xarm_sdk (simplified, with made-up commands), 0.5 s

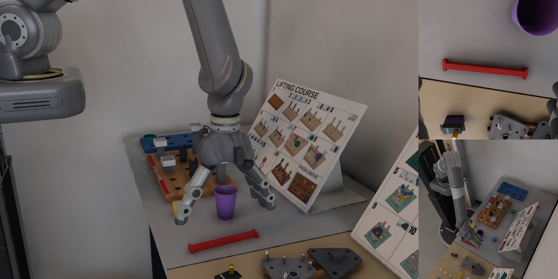R 423 -282 886, 0 0 -100, 99 12 0, 152, tips 0 -99 172, 30 97 174, 0 97 174, -30 97 175. Base. Camera 165 -952 1282, 30 90 -32, 95 -32 -1
arm.set_servo_cartesian([423.0, -282.0, 886.1, -179.9, 0.0, 97.0])
arm.set_gripper_position(850)
arm.move_thumb(0.0, -98.8, 172.0)
arm.move_index(30.3, 97.0, 174.1)
arm.move_middle(0.0, 97.2, 174.2)
arm.move_ring(-30.3, 97.1, 174.6)
base.move(0.0, 0.0, 0.0)

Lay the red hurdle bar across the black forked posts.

arm.set_servo_cartesian([421.9, -294.0, 866.6, -179.9, 0.0, 93.5])
arm.move_thumb(0.0, -98.9, 171.9)
arm.move_index(30.3, 96.9, 174.0)
arm.move_middle(0.0, 96.9, 173.9)
arm.move_ring(-30.3, 97.0, 174.6)
base.move(-0.2, 0.0, 0.0)
